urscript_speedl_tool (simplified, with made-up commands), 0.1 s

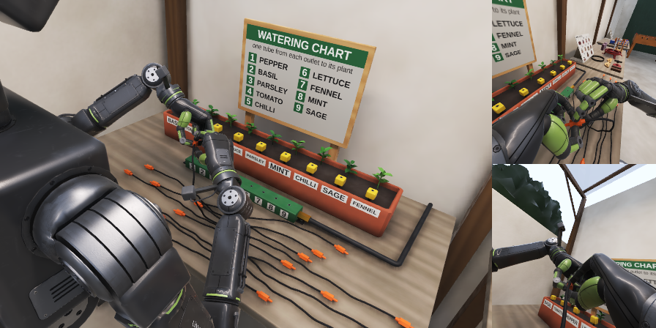R -91 443 741, -51 35 79, 6 -90 44, 4, tips 15 33 124, 16 60 126, 7 44 74, -10 40 66, -21 39 60. L -90 459 749, 10 75 -65, -98 -2 -18, 4, tips 16 -30 107, 20 -51 108, 6 -45 63, -10 -43 56, -22 -41 51. Base. Camera 664, 4 56 83, 100 -8 0

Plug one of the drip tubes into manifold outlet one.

right: speedl(in_tool([0.000, 0.000, 0.000, 0.00, 0.00, 0.00]), a=5)
right: rq_move(255)
right: set_thumb([0.010, 0.067, -0.019])
right: set_index([0.007, -0.057, -0.025])
right: set_middle([0.000, 0.001, -0.017])
right: set_ring([0.001, 0.003, -0.018])
right: set_little([0.004, 0.001, -0.016])
left: speedl(in_tool([0.000, 0.000, 0.000, 0.00, 0.00, 0.00]), a=5)
left: rq_move(255)
left: set_thumb([0.000, 0.000, 0.000])
left: set_index([0.000, 0.000, 0.000])
left: set_middle([0.000, 0.000, 0.000])
left: set_ring([0.000, 0.000, 0.000])
left: set_little([0.000, 0.000, 0.000])
set_base([0.000, 0.000, 0.00])
